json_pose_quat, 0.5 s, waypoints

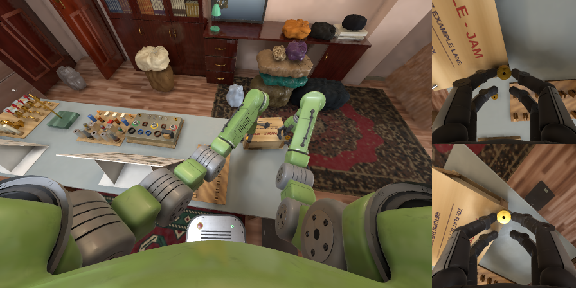R 538 -366 112, 0 0 -100, -83 -56 0, 21, tips 18 -18 147, 18 19 147, -18 18 147, -18 -19 146. L 541 -150 112, 0 0 -100, -98 21 0, 22, tips 19 19 147, 18 -19 147, -18 -18 147, -18 18 147. Base. Camera 103 -1 755, 52 1 -85, 2 -100 0
{"right": {"position": [0.538, -0.366, 0.112], "rotation": [0.001, -0.884, 0.468, 0.000], "gripper": 0.021, "thumb": [0.018, -0.018, 0.147], "index": [0.018, 0.019, 0.147], "middle": [-0.018, 0.018, 0.147], "ring": [-0.018, -0.019, 0.146]}, "left": {"position": [0.541, -0.150, 0.112], "rotation": [0.000, 0.629, -0.778, -0.002], "gripper": 0.022, "thumb": [0.019, 0.019, 0.147], "index": [0.018, -0.019, 0.147], "middle": [-0.018, -0.018, 0.147], "ring": [-0.018, 0.018, 0.147]}, "base": [0.000, 0.000, 0.000]}

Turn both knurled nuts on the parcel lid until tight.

{"right": {"position": [0.549, -0.364, 0.112], "rotation": [0.001, -0.689, 0.725, 0.002], "gripper": 0.003, "thumb": [0.018, 0.002, 0.138], "index": [0.018, -0.010, 0.133], "middle": [-0.018, -0.010, 0.133], "ring": [-0.018, 0.008, 0.134]}, "left": {"position": [0.550, -0.156, 0.112], "rotation": [0.002, 0.353, -0.936, 0.001], "gripper": 0.003, "thumb": [0.019, 0.002, 0.139], "index": [0.018, 0.006, 0.135], "middle": [-0.018, 0.005, 0.136], "ring": [-0.018, -0.006, 0.136]}}
